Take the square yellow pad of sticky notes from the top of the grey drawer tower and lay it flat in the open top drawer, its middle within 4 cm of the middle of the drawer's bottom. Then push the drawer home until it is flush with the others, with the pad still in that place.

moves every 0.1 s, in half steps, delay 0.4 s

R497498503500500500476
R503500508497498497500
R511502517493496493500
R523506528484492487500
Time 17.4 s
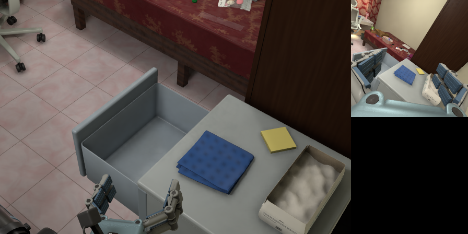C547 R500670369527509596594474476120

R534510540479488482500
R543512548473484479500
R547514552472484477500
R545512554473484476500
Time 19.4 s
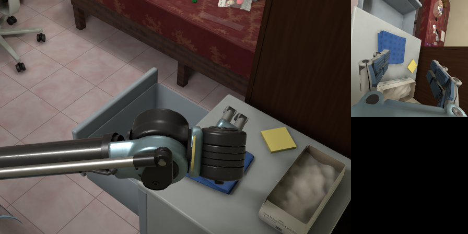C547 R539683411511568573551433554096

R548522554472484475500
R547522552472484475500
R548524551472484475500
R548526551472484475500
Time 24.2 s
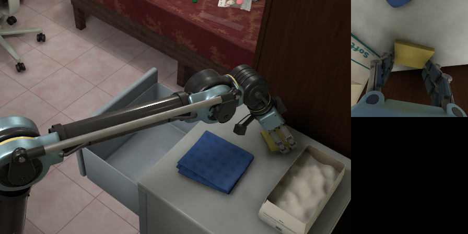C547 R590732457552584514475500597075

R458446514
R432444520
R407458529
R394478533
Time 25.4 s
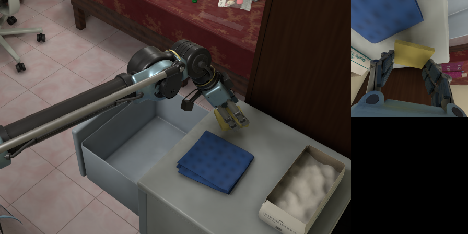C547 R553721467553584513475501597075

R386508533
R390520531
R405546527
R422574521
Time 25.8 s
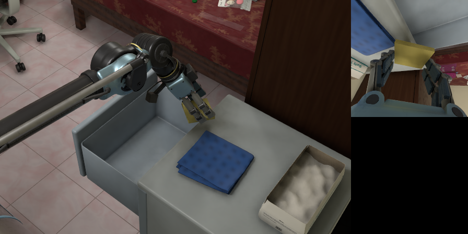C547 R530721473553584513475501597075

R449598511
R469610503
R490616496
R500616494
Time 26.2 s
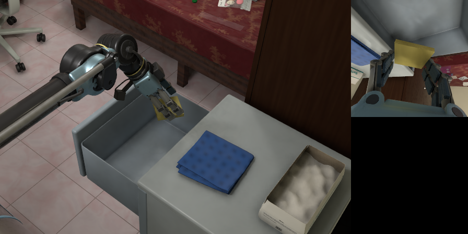C547 R512725477553584513475501597075

R508614491
R511612491
R513614490500502500500
R511612491
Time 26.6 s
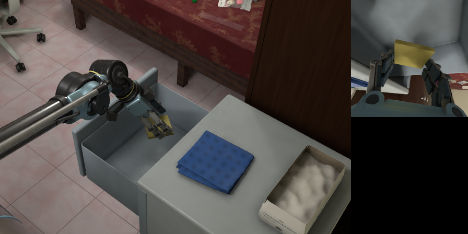C547 R505749478553584514475500597075

R508604491
R507592493
R506570494
R504548496
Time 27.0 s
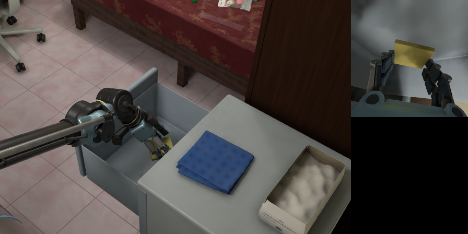C547 R508773476553584514475500597075

R501522499
hold
hold
hold
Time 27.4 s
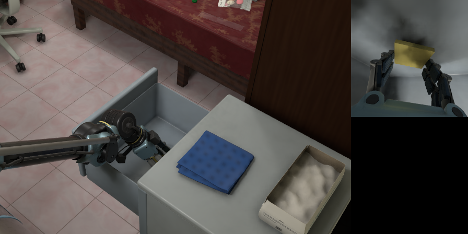C547 R510790474553584514475500597075

R499504501
R499508501
R499510501
R497508503
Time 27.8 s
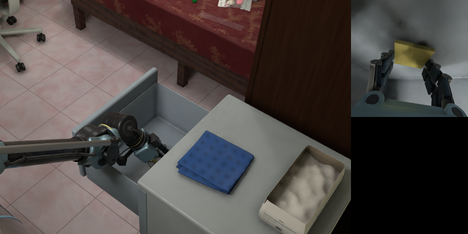C547 R510792474553584513475500597075

R499510501
R499510501
R499498501
hold
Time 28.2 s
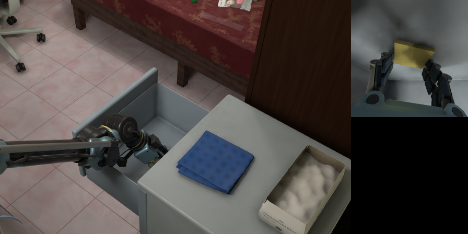C547 R510793474553584513475500597075

hold
hold
hold
hold
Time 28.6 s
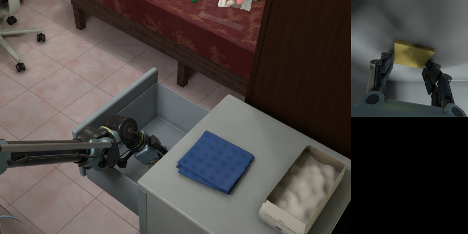C547 R510794474553584513475500597075

R497498500500500500521
hold
R499500501
hold
hold
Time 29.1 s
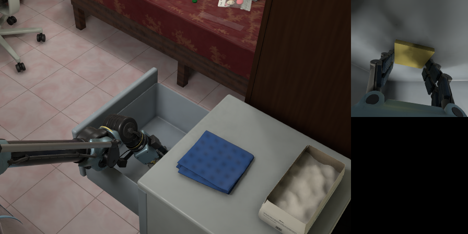C547 R510794474553584513475500597075

hold
R494478503
R490456507
R484430510
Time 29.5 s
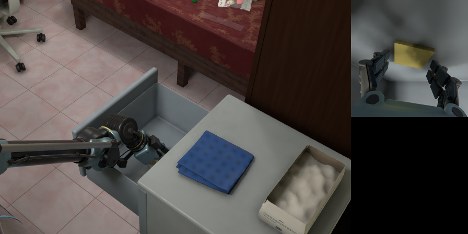C547 R510794474553584513475500597096

R483412514
R480396514
R480390517
R479388518
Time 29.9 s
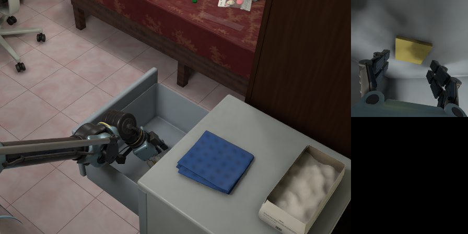C547 R509789475553584513476500597096

R477388520501502499500
R470388524507510493500
R465392530513518487500
R456398541516524484500
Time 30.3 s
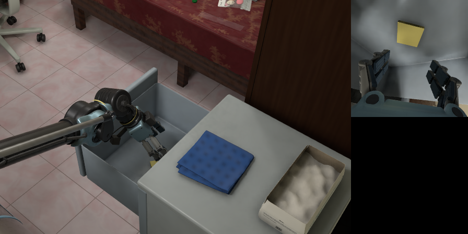C547 R505768477552584513476500597096

R449408548517528486500
R438422560518528484500
R429438568518528484500
R421460577518528484500
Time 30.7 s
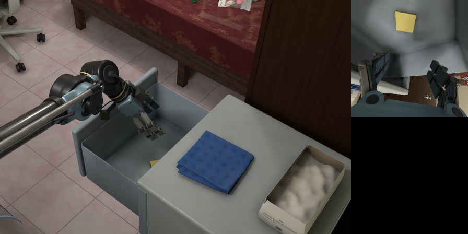C547 R500746482558581513484496599096

R417476581518528484500
R415490582518528484500
R414498584517528486500
R415510582517528486500
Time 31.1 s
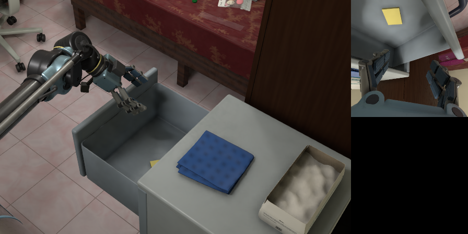C547 R487732493567573509503485599096

R418522579517528486500
R434546564516526487500
R452566545513520490500
R482578518508514494500
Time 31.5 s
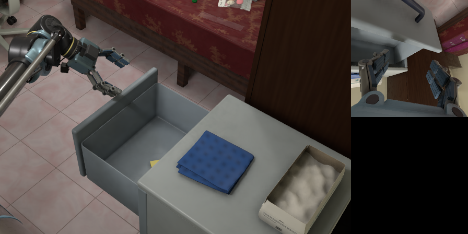C547 R471730509576565504519472594096

R504572499
R521550484500502500500
R524526482500500500500
R516508487
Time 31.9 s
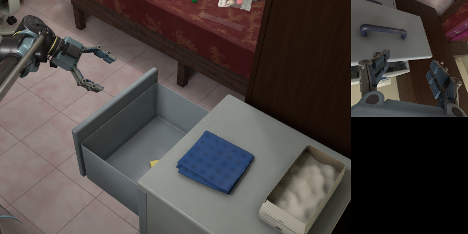C547 R459739520582558497531460586096

hold
hold
hold
R508498494
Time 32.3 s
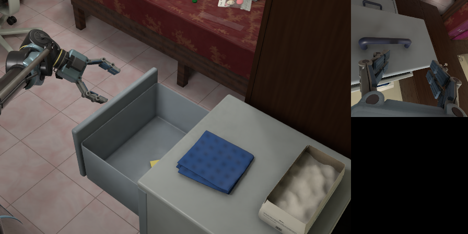C547 R463748517582557496532459585096

R521498484
R534500474
R538500470
R552500459
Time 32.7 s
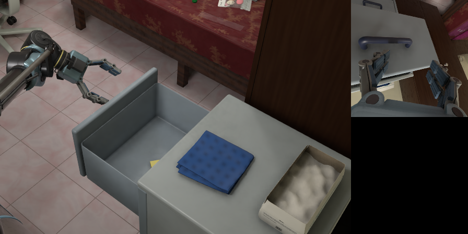C547 R464748517582557496532459585096

R566500448500500500500
R578500439
R583498436
R586498433
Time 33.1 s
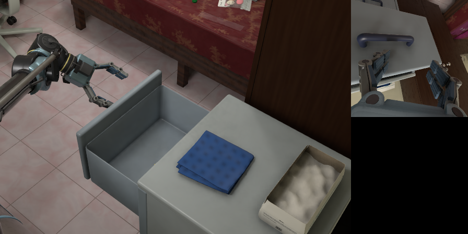C547 R470748511582557496533459585096

R586498433
R585498432
R583498433
R583498433
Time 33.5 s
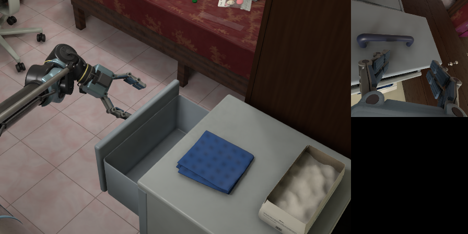C547 R486748499581558496533459585096

R579498438
R569498445
R556498455
R540498469
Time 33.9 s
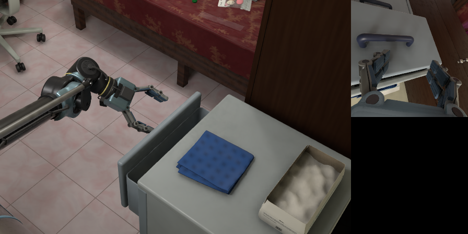C547 R503748486581558496533459585096

R525498480
R511498491
hold
hold
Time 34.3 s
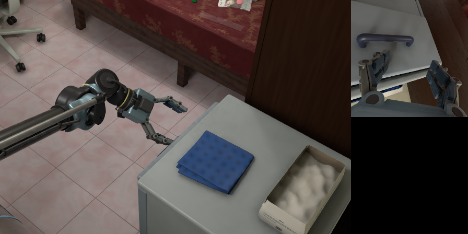C547 R517749475581558496533459585096

R500498500
hold
R501498499
R501500499
R501500499
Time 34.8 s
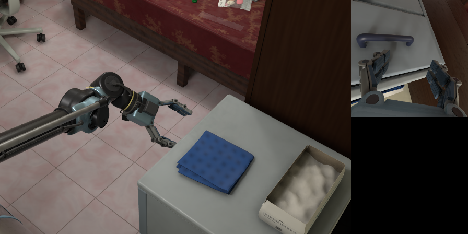C547 R519748473582558496533459585096

R501500499
hold
R503498500
R503498500
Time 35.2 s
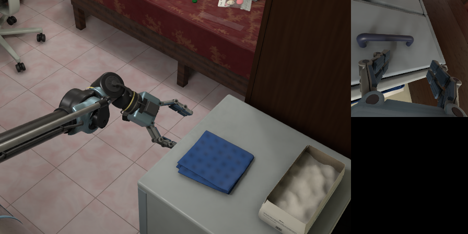C547 R520748473582558496533459585096

R503500497
R501500499
R501500499
R503498500
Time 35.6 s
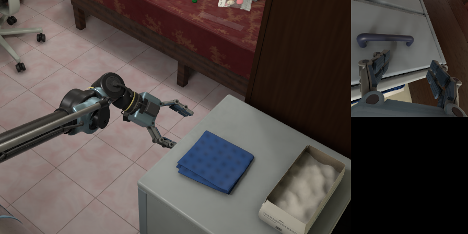C547 R520748473582558496533459585096

R504498499
R499498501500500500500
hold
hold
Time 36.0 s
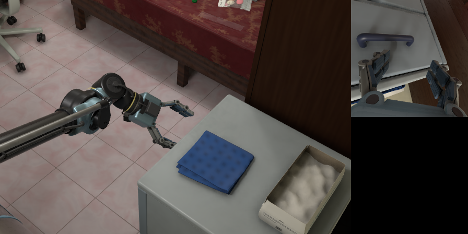C547 R521748472582558496533459585096

hold
hold
hold
R483494509497498500524
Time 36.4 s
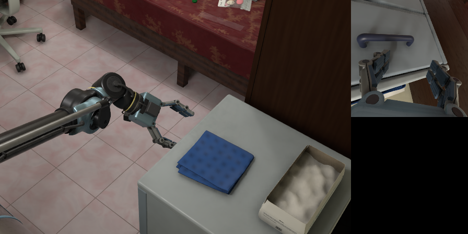C547 R521748472581558496534458584096

R465488516
R439480527
R425476536
R418472537
R424474534
R439482527
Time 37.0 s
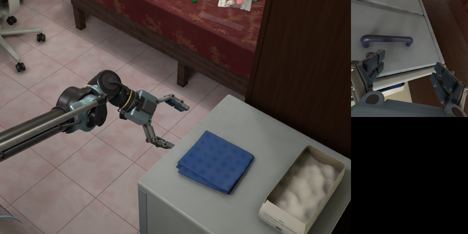C547 R516747474581558496534459585119

R459488521
R477492511
hold
hold
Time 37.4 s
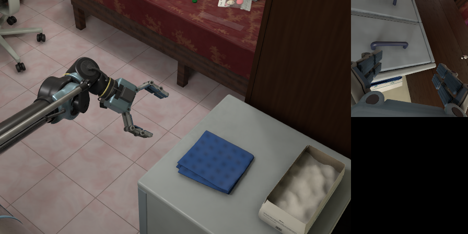C547 R501742480582558496533459585120

hold
hold
R499500501
R499502501
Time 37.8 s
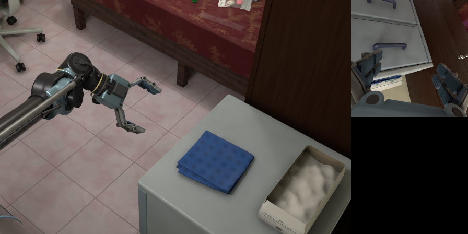C547 R498740482581558496533459585120

hold
hold
hold
hold
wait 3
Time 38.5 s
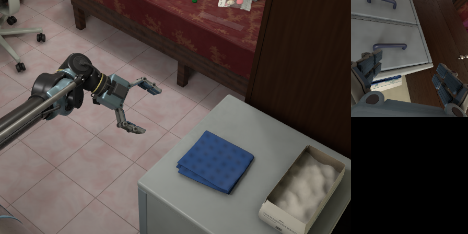C547 R498741482581558496533459585120

hold
hold
hold
hold
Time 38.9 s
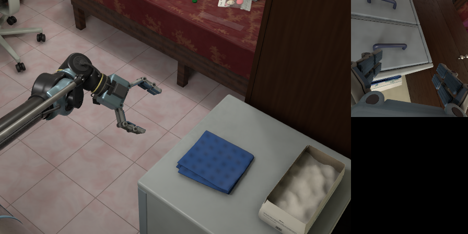C547 R498741482581558496533459585120

hold
hold
hold
hold
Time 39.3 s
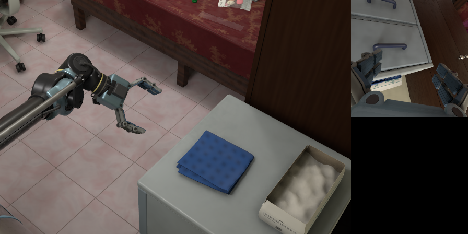C547 R498741482581558496533459585120

done
